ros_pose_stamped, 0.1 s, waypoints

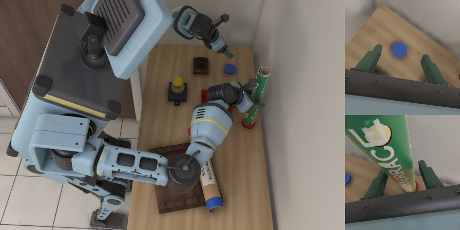R 667 71 162, 71 39 -59, 48 -88 0, 63. L 571 344 151, 56 24 -79, 39 -92 -1, 79. Base. Camera 386 -738 1199, -2 57 -82, 100 4 0
right_pose: {position: {x: 0.6670, y: 0.0714, z: 0.1617}, orientation: {x: -0.865, y: -0.220, z: -0.437, w: 0.112}}
right_gripper: {position: 0.0625}
left_pose: {position: {x: 0.5709, y: 0.3436, z: 0.1508}, orientation: {x: -0.928, y: -0.185, z: -0.315, w: 0.068}}
left_gripper: {position: 0.0790}
base: {forward: 0.0000, left: 0.0000, turn_left: 0.000}

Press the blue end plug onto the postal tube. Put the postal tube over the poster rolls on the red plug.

right_pose: {position: {x: 0.6674, y: 0.0716, z: 0.1632}, orientation: {x: -0.868, y: -0.218, z: -0.433, w: 0.106}}
right_gripper: {position: 0.0701}
left_pose: {position: {x: 0.5708, y: 0.3435, z: 0.1507}, orientation: {x: -0.928, y: -0.185, z: -0.315, w: 0.068}}
base: {forward: -0.0001, left: -0.0001, turn_left: 0.000}
